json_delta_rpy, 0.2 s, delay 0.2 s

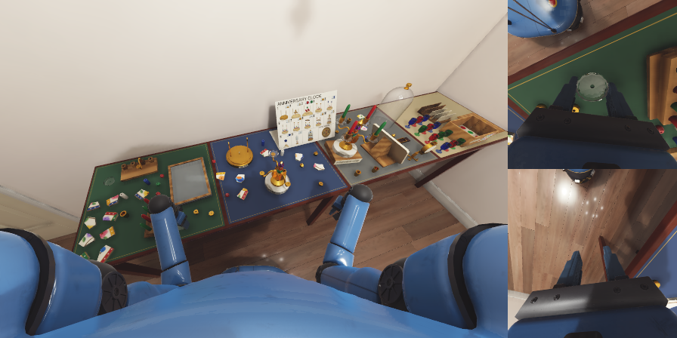R 394 -405 824, 0 0 -100, 66 75 0, 41. L 361 342 817, 0 1 -100, 28 96 1, 54. Base. Head -1 54. Camera 103 0 1622, 58 -1 -81, -1 -100 0

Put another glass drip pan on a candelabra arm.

{"left": {"position": {"x": 19.4, "y": -37.2, "z": 26.2}, "rotation": {"roll": -0.5, "pitch": -2.1, "yaw": -3.5}, "grip": 0.52}}
